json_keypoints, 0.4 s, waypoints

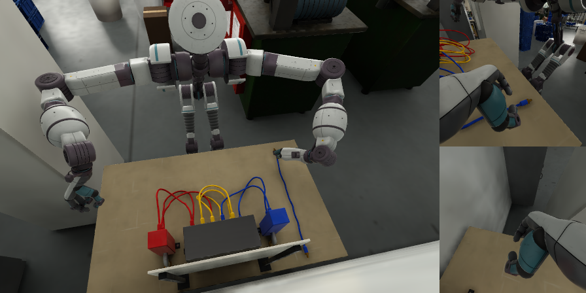R 720 -527 206, 50 35 -79, -1 -91 -41, 16, tips 24 32 133, 26 83 135, 9 55 92. L 534 397 76, -48 10 -87, 17 99 2, 16, tips 24 -33 133, 25 -84 135, 9 -54 93. Base. Camera 1073 -98 1069, -54 13 -83, 19 98 3
{"right": {"points": [660.0, -569.7, 300.6, 720.2, -510.8, 213.3, 719.9, -543.8, 198.3], "thumb": [24.0, 32.4, 133.2], "index": [25.5, 83.4, 135.0], "middle": [8.9, 54.7, 92.4]}, "left": {"points": [591.0, 384.8, 181.2, 536.8, 414.3, 76.8, 530.7, 379.2, 76.1], "thumb": [24.1, -32.8, 133.4], "index": [25.5, -83.6, 135.3], "middle": [8.7, -54.2, 92.9]}, "base": [0.0, 0.0, 0.000]}

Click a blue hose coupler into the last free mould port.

{"right": {"points": [660.4, -569.7, 300.3, 720.7, -510.6, 213.0, 720.3, -544.1, 197.8], "index": [25.4, 83.3, 135.0], "middle": [8.9, 54.1, 92.0]}, "left": {"points": [586.0, 386.9, 154.0, 530.8, 410.2, 48.5, 527.4, 374.7, 48.5], "thumb": [23.6, -32.0, 133.3], "index": [25.5, -83.5, 135.2], "middle": [8.7, -54.4, 92.4]}, "base": [0.1, 0.0, 0.000]}
